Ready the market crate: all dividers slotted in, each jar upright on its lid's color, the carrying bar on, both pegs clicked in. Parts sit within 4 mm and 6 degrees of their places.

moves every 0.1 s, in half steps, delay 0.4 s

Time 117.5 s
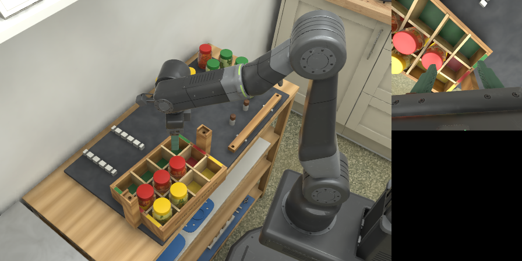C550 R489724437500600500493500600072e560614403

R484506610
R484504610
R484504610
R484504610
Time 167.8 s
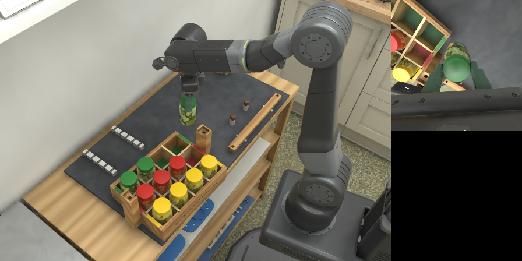C550 R496716456500600501493499600047e563614409

R454506429
R467510447
R484506473
R495500492
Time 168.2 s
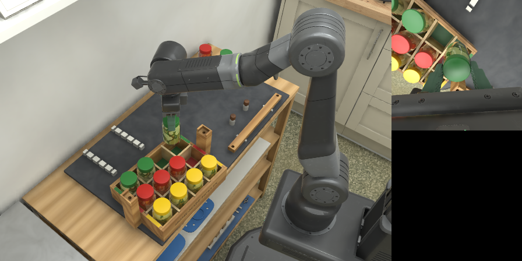C550 R486716439500600501493499600047e561614405

hold
hold
hold
hold
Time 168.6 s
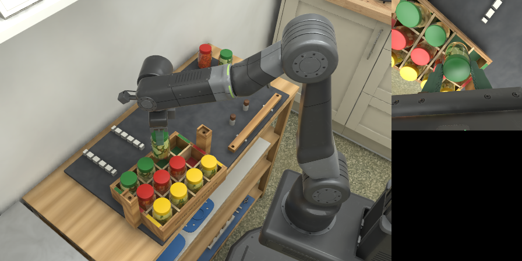C550 R479718430500600501493499600047e557615402

R503498502
hold
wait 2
R504522500
R504550500
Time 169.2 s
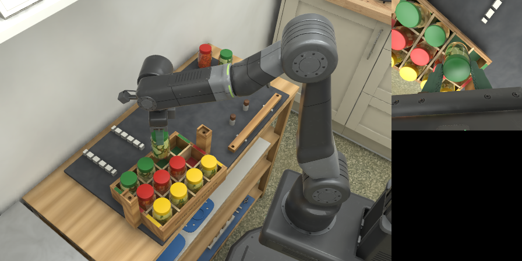C550 R480718430500600500493500600047e556615402

R503568499
R503570499
R503562499
R503546499
R503524499
